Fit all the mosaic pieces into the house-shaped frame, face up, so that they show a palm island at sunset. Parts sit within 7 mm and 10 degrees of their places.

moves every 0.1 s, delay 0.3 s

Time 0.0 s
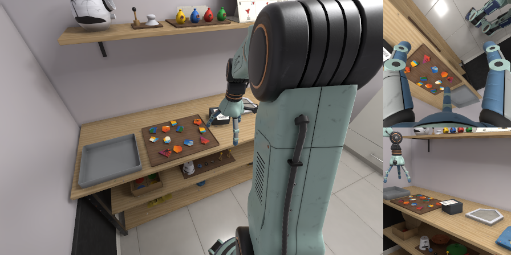C542 R540613373501600500427501432142t500418647i571541647m429541647e533513295 E457542

hold
E510501
E535503
E568506
E596508
E608509
E600508
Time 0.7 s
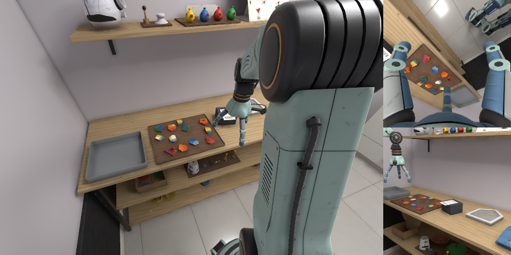C542 R551613369500600500422501438142t500418647i571541647m429541647e538513292 E462543

E574506
hold
hold
hold
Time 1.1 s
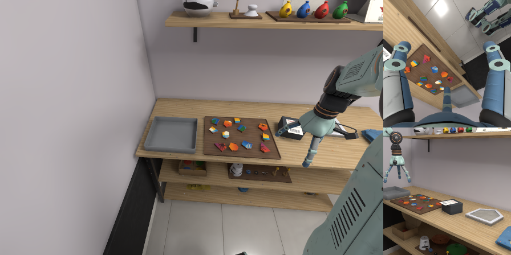C544 R607612336501600500403501476142t500418647i571541647m429541647e562512271 E486545

hold
hold
hold
hold
hold
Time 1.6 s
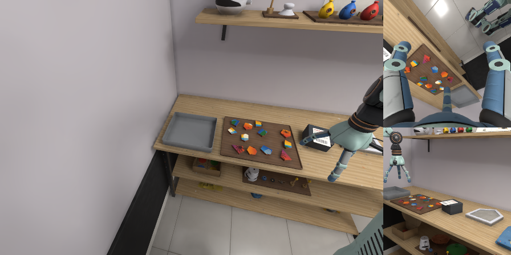C545 R617612325501600500401501486142t500418647i571541647m429541647e566512265 E492545

B502497498
B503493496
B505490495
B507487493
B508483491
B510480490
B511478489
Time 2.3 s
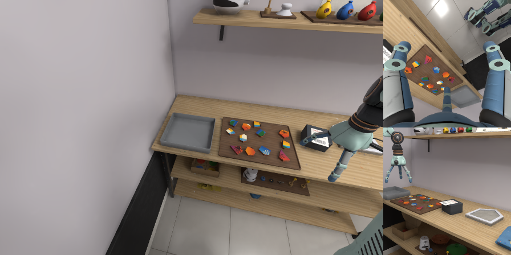C545 R617612325501600500401501486142t500418647i571541647m429541647e566512265 E492545

B513475487
B514472485
B515470484
B515467483
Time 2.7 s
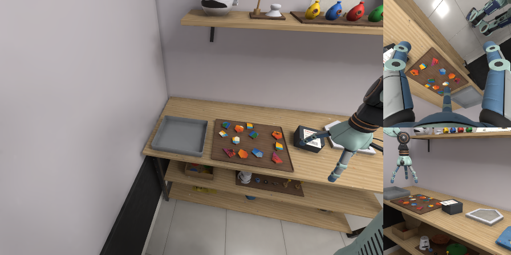C545 R617612325501600500401501486142t500418647i571541647m429541647e566512265 E492545

B516465482
B517465481
B519463480
B519462480
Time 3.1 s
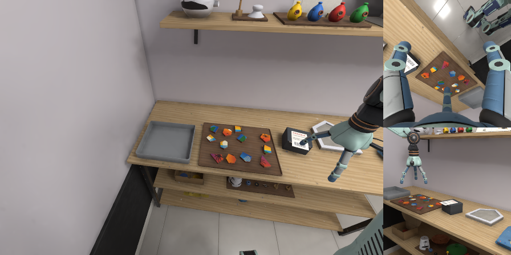C545 R617612325501600500401501486142t500418647i571541647m429541647e567512265 E492545

B519461479
B519460479
B519460479
B519460479
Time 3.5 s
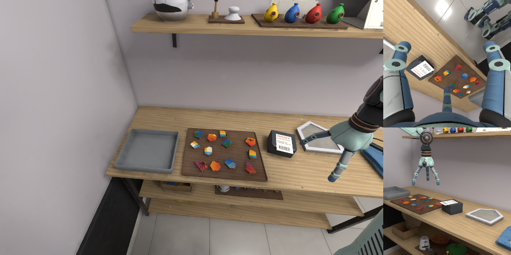C545 R617612325501600500401501486142t500418647i571541647m429541647e567512265 E492545

B519461479
B519462480
B518463481
B518464481
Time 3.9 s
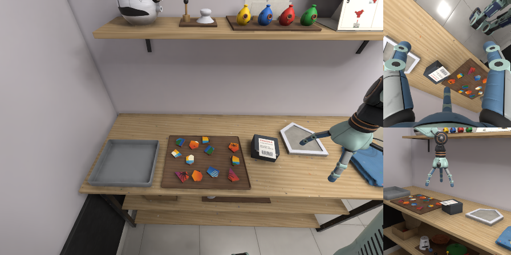C545 R617612325500600500401500486142t500418647i571541647m429541647e566512265 E492545

B517466482
B516468483
B514470484
B513472485
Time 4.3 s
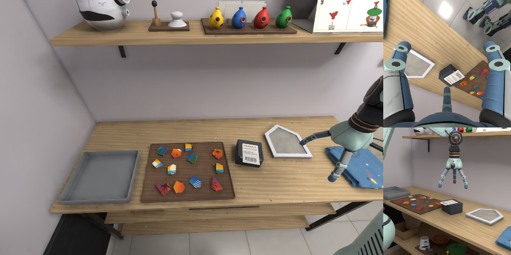C545 R617612325500600500401500486142t500418647i571541647m429541647e566512265 E492545

B512474486
B512477488
B510481490
B508484491
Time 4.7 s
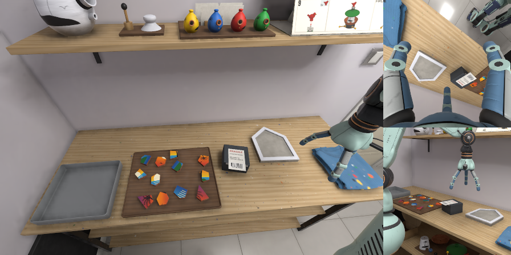C545 R617612325500600500401500486142t500418647i571541647m429541647e566512265 E492545

B507487493
B505490495
B503493497
hold
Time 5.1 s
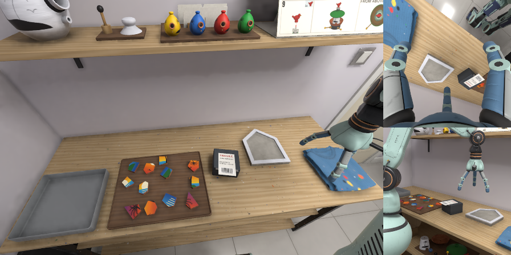C545 R617612325500600500401500486142t500418647i571541647m429541647e566512265 E492545

hold
hold
hold
hold
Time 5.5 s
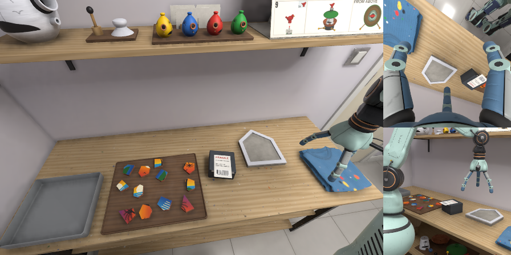C545 R617612325500600500401500486142t500418647i571541647m429541647e566512265 E492545

hold
hold
hold
hold
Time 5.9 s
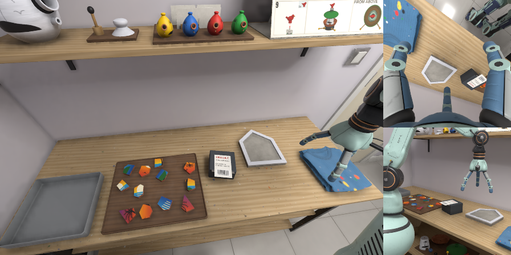C545 R617612325501600500401501486142t500418647i571541647m429541647e566512265 E492545

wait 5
R498500500500501500500
R494501500500502500500
R483502501500505500500
R472504501500509500500
R458506501500513500500
R448507501500517500500
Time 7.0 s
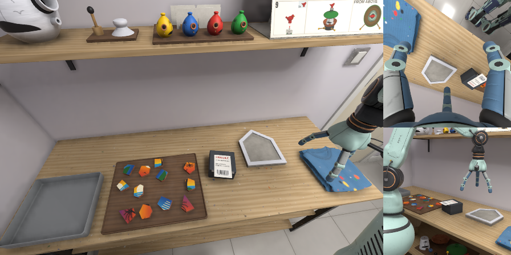C545 R615612325501600500401501489142t500418647i571541647m429541647e566512265 E492545

R441508502500519500500
R438508502500520501500
R438508502500520501500
R438508502500520501500
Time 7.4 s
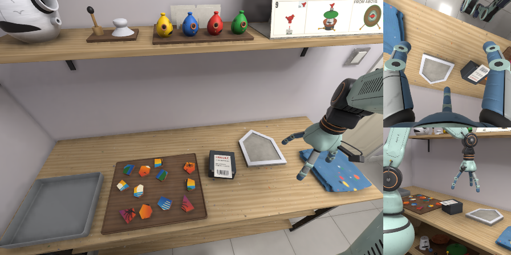C545 R596615326501600500401501510142t500418647i571541647m429541647e560510261 E492545

R438509502500520501500
R438509502500520501500
R437509503500521502500
R437509502500521502500
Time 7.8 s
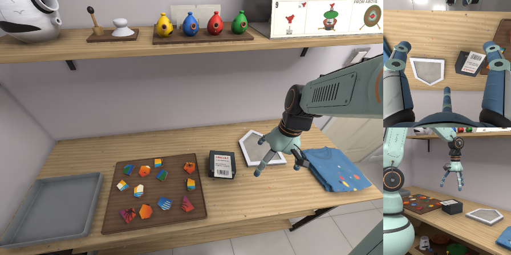C545 R569618327502600500408501539142t500418647i571541647m429541647e554509256 E492545

R437509502500520501500
R438509502500520501500
R437509503500520501500
R437508503500520501500
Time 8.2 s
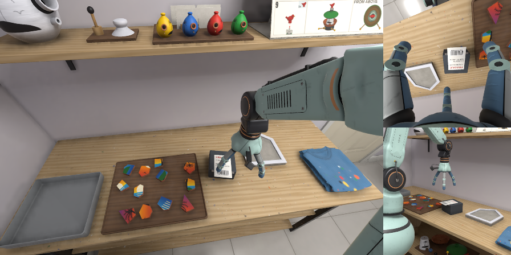C545 R542622328501600500425501566142t500418647i571541647m429541647e551509258 E492545

R437509503500520501500
R437509502500521501500
R437509502500521501500
R437509503500520502500
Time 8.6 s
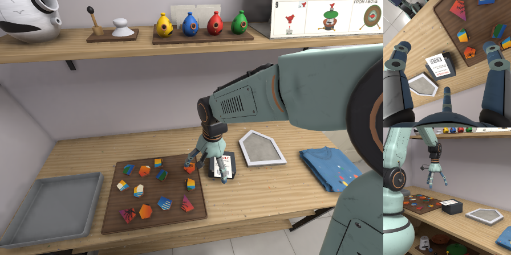C545 R515626329502600500448501585142t500418647i571541647m429541647e545512265 E492545

R438510503500520502500
R438510503500520501500
R440509503500519501500
R444508502500518501500
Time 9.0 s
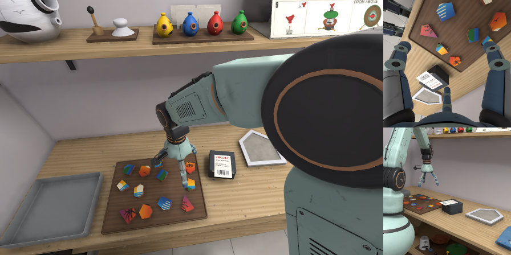C545 R488630330501600500476500597142t500418647i571541647m429541647e533517273 E492545

R454507502500515501500
R465506502501511501500
R479504502501507501500
R490501501500503501500
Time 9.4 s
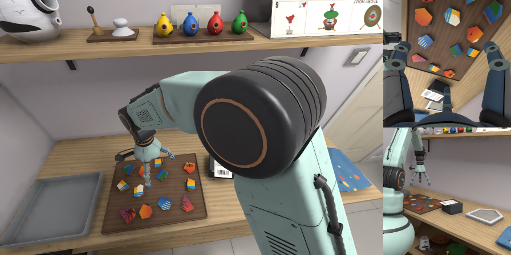C545 R463633330501600500504500600142t500418647i571541647m429541647e519526280 E492545

hold
R500500500500500500500
hold
R500501500
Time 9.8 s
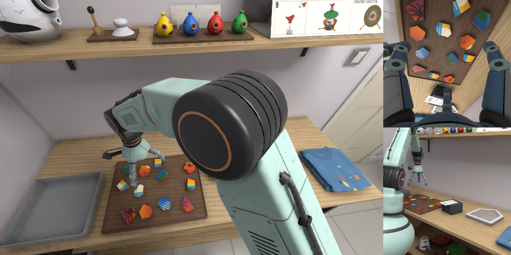C545 R455634331500600500513500599142t500418647i571541647m429541647e513530282 E492545

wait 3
R500501501t500512500i490494500m510494500
R501503503
R502509509500498500500t500511500i491495500m509495500
R503516515500496500500t500507499i491495499m509495499
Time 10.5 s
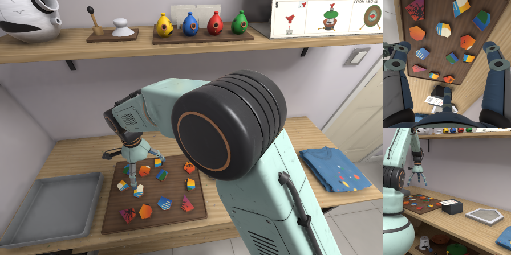C545 R455634331500600500513500599142t500418647i571541647m429541647e513530282 E492545

R504524522500495500500t500506500i491495500m509495500
R505531528500494500500t500505500i491495500m509495500
R506534531500494500500t500506500i490494500m510494500
R506535531500493501500t500507500i490494500m510494500
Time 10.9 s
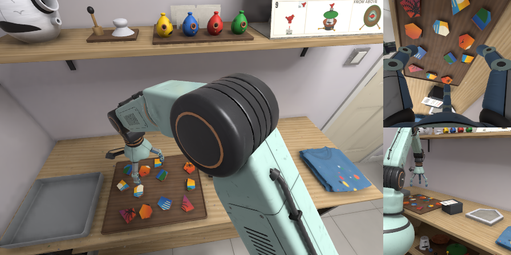C545 R456638335500600500510500600121t500432647i559534647m441534647e511533284 E492545

R506535531501493501500t500508500i490494500m510494500
R506532529501494500500t500508500i490494499m510494499
R505526524501495500500t500508500i490494495m510494495
R504520518501496500500t500508500i490494491m510494491
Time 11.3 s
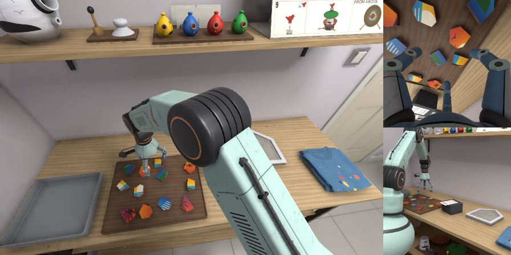C545 R458652347500600499500501600097t500439647i547527647m453527647e508544294 E492545

R502512510t500508500i490494488m510494488
R501505505500499500500t500511495i496498494m504498494
R500501502t500512491i497498495m503498495
Rt500512489
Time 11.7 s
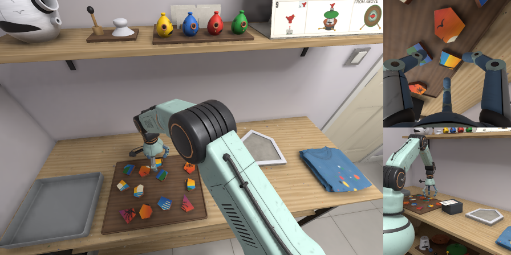C545 R460664358500600500492500600071t500449647i535520642m465520642e507555302 E492545

Rt500509495i496498497m504498497
Rt500510500i488493494m512493494
Rt500499502i500501500m500501500
Rt500499496i503502501m497502501
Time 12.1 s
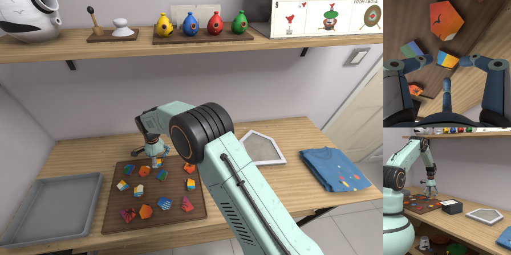C545 R460666359500600500492500600052t500463639i529516634m471516634e506557303 E492545

hold
hold
R501503500
R501507500
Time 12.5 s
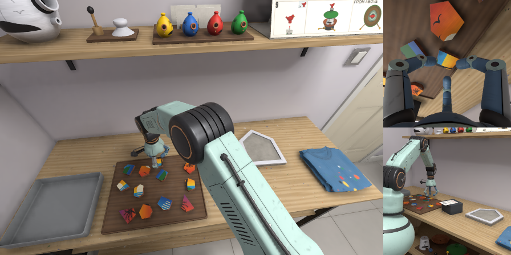C545 R460665359500600500492500600044t500468638i525515633m475515633e506557303 E492545

R500511499
R500514499
R500514500
R500512500
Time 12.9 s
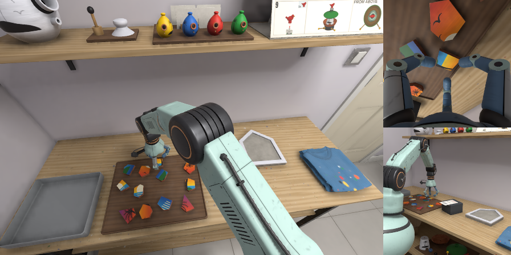C545 R460667359500600500492500600049t500467633i528516633m472516633e506558303 E492545

R500509500
R500505500
R500502500
hold
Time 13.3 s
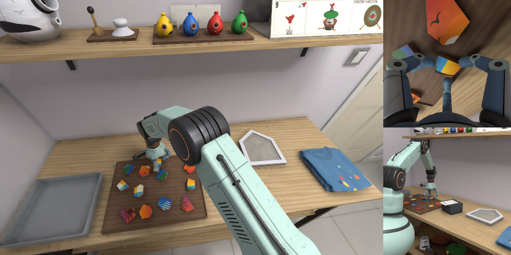C545 R460673359500600500492500600049t500467633i528516633m472516633e505561304 E492545

Rt500505499i496497499m504497499
hold
Rm504498499
Rt500498500i499500499m502499499
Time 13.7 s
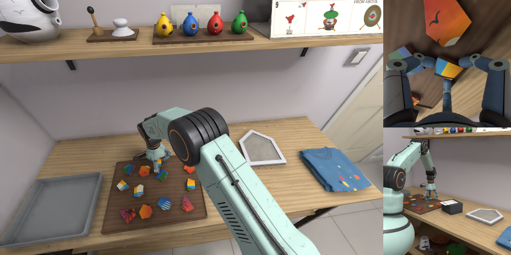C545 R460674359500600500492500600049t500467633i528516633m472516633e505562304 E492545

Rt500500499i496498498m504498498
Rt500501499i495498497m505497497
hold
Ri495498498m505498498
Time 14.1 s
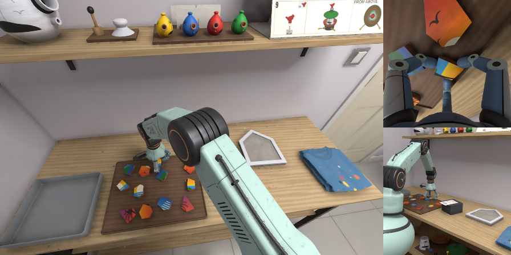C545 R460674359500600500492500600044t500470633i526515633m474515633e505562304 E492545

hold
hold
R500494500
R500486500
R502475501
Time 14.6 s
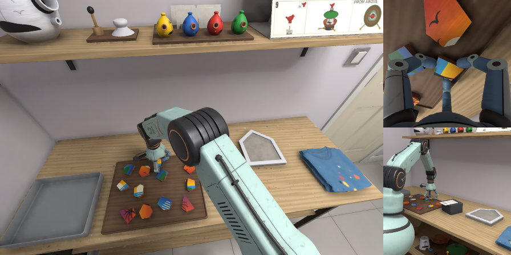C545 R460674359500600500492500600043t500470633i525514632m474514632e505562304 E492545

R506467501
R518462502
R530461504
R544464506500501500500
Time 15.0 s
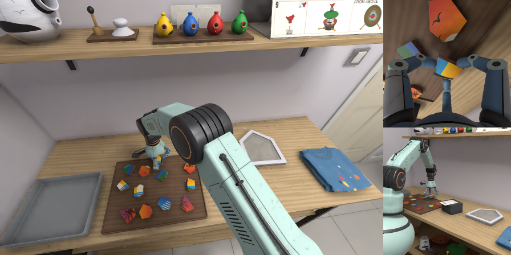C545 R461666359500600500492500600043t500470633i525514632m474514632e506558303 E492545

R556470508t500502499
R563481509
R565491509
R566497510
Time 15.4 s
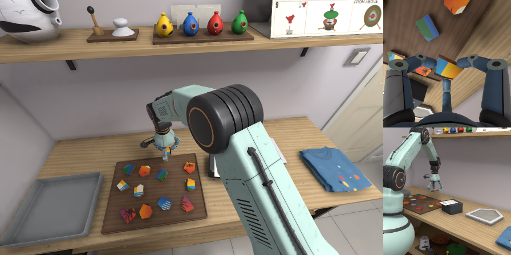C545 R476650361500600500492500600043t500470633i525514632m474514632e516545300 E492545

R566499510m505499498
R566500509
R566500509500501500500
R566500509
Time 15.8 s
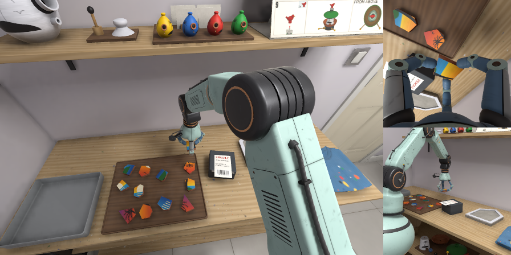C545 R505647365499600500492500600043t500470632i525514632m474514632e530536299 E492545

R566501509
R565500509
R566501509
R565506509500501499500
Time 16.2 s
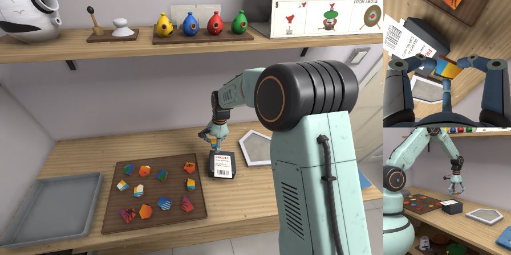C545 R533647369499600500493500600043t500470632i525514632m475514632e543534300 E492545

R563513508
R553521507
R543528506
R528531504
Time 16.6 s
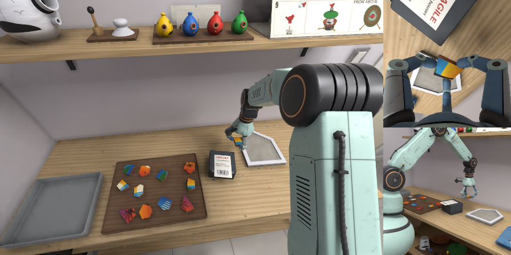C545 R562649373499600500494500600043t500470632i525514632m475514632e555535302 E492545

R515530502
R506524501
R502517500
R500508500
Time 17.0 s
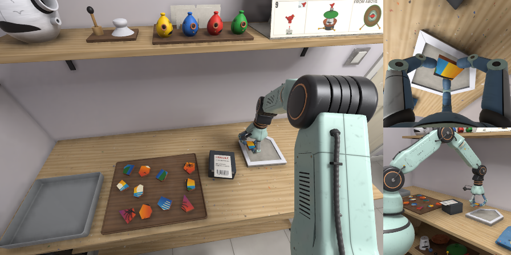C545 R578661375499600499494501600043t500470632i525514632m475514632e564543308 E492545

hold
R499500500
hold
hold
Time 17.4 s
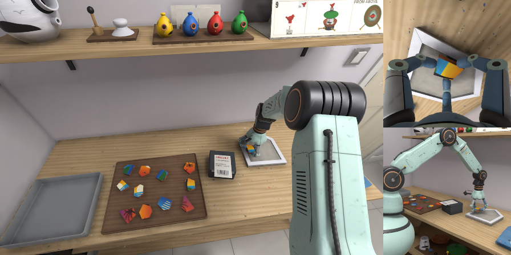C545 R579667375500600500494500600043t500470632i525514632m475514632e565548311 E492545

hold
R501500500
R501501500
R502502501500501500500
R502502501
R502502501m505500498
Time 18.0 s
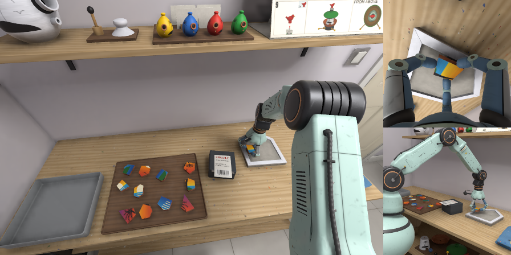C545 R579667375500600500494500600043t500470632i525514632m475514632e565548311 E492545

R501503501
R500504500
R500505500m505499499
R500505500
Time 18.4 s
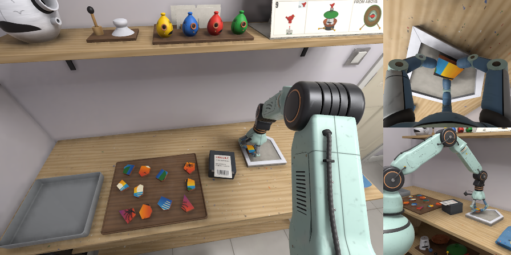C545 R580668376500600500495500600043t500470632i526514632m475514632e566549312 E492545

R500505500
R500504500
R499503500i494499498
R499502500
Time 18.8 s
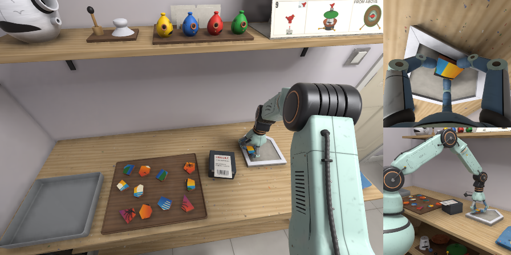C545 R580670376500600500495500600043t500470632i526514632m475514632e566550313 E492545

hold
hold
Rm506499498
hold
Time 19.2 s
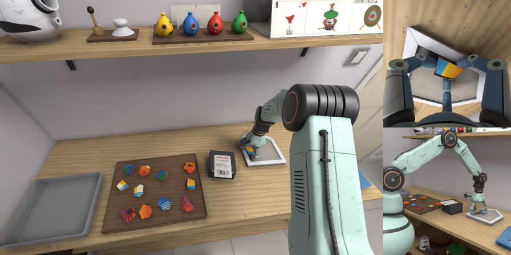C545 R580671376500600500495500600043t500470632i525514632m475514633e566551313 E492545

hold
Rt500501500i497499499m503499499
Rt500499500i499500500m501500500
Rt500498500i502501500m498501500
Rt500498500
hold
Rt500499500
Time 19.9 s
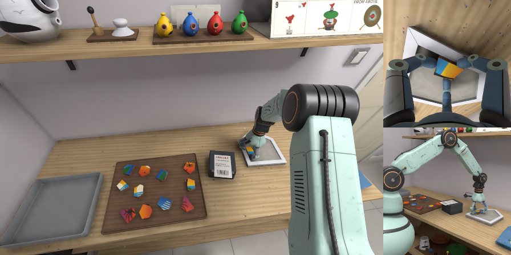C545 R580671376500600500495500600044t500470632i525514632m474514633e566551313 E492545

R500496500
R500489500
R498480500
R496471499
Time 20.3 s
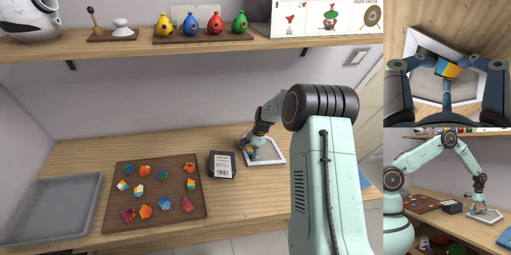C545 R580671376500600500495500600047t500468632i527515632m472515633e566551313 E492545

R489465497500501500500t500499501i501501502m499501501
R478464493500503500500
R465468490500505500500i501501501
R452476486500506500500
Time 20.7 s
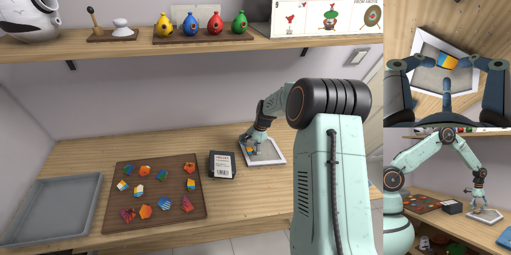C545 R579661375500600500495500600047t500468632i527515632m472515633e565546310 E492545

R444486483499507500500
R439494482499507500500
R437499481499507500500
R437500481500507501500
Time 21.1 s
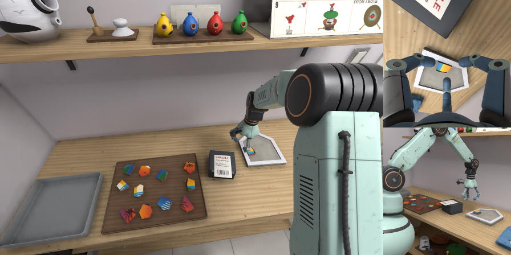C545 R562649370500600501503499600049t500467633i528516633m472516634e557535302 E492545

R438500481500508501500
R438500481500508501500
R437500481499508501500
R437500481499508501500
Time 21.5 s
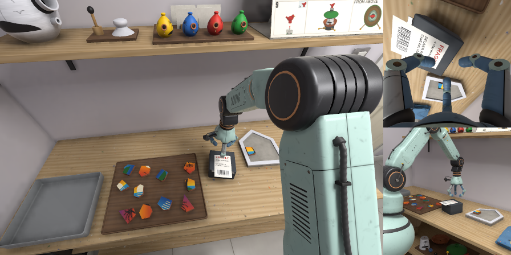C545 R534648362500600501513499599050t500467633i528516633m472516634e546530297 E492545

R438500482500507500500
R437500482500507500500
R437503482500508501500
R438508481500508501500
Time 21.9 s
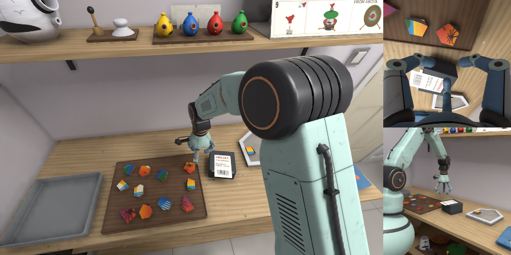C545 R507648354500600500525500597050t500467633i528516633m472516634e535530293 E492545

R444515483499507501500
R454522486499505501500
R467526490500504501500
R480528494
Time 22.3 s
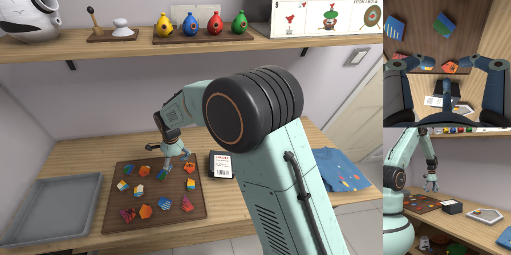C545 R480650346501600500536499593050t500467633i528516633m472516634e522533292 E492545

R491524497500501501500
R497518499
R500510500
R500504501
